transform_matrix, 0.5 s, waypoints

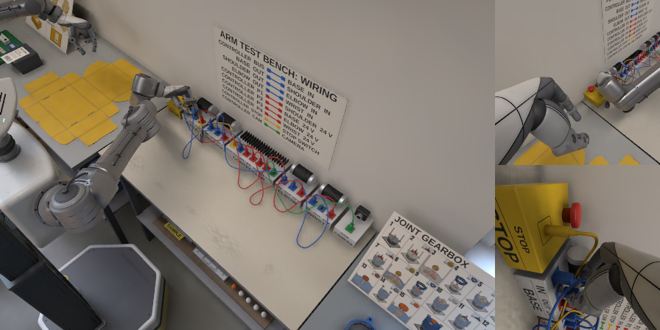R 727 71 883, 4 -82 -58, 100 3 4, 2, tips 16 37 134, 17 62 136, 7 49 67, -11 47 60. L 522 419 1123, -13 -32 -94, -93 37 0, 12, tips 15 -31 134, 16 -71 135, 7 -47 80, -11 -43 71. Base. Camera 13 -914 2058, 44 42 -79, 69 -73 0
right matrix: 0.017 0.999 0.045 0.727 0.578 0.027 -0.816 0.071 -0.816 0.040 -0.577 0.883; gripper: 0.002; thumb: 0.016 0.037 0.134; index: 0.017 0.062 0.136; middle: 0.007 0.049 0.067; ring: -0.011 0.047 0.060
left matrix: -0.349 -0.929 -0.127 0.522 -0.871 0.371 -0.321 0.419 0.345 -0.002 -0.938 1.123; gripper: 0.012; thumb: 0.015 -0.031 0.134; index: 0.016 -0.071 0.135; middle: 0.007 -0.047 0.080; ring: -0.011 -0.043 0.071
base: 0.000 0.000 0.000

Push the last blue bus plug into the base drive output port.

right matrix: 0.012 0.999 0.037 0.727 0.576 0.024 -0.817 0.069 -0.818 0.031 -0.575 0.873; gripper: 0.000; thumb: 0.021 0.073 0.117; index: 0.025 0.027 0.117; middle: 0.007 0.048 0.068
left matrix: -0.347 -0.929 -0.131 0.523 -0.873 0.371 -0.316 0.419 0.342 0.005 -0.940 1.123; thumb: 0.015 -0.030 0.134; ring: -0.011 -0.044 0.071
base: 0.000 0.001 0.000
